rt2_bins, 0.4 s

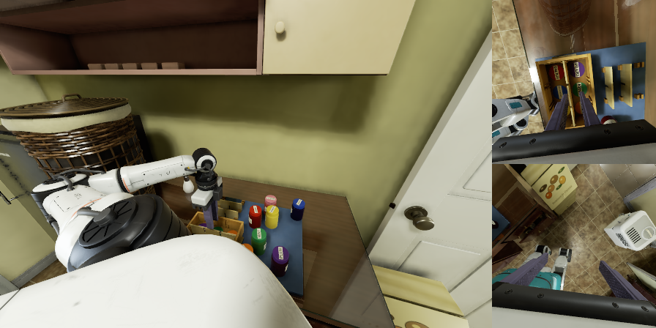R 303 -219 392, 0 0 -100, 0 -100 0, 128. L 176 528 97, 0 0 -100, 65 76 0, 28. Base. Head 65 29. Camera 108 82 581, 37 79 -48, 91 -42 0

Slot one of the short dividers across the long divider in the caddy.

0 128 128 128 128 128 128 0 163 185 130 128 128 128 199 128 128 128 128 128
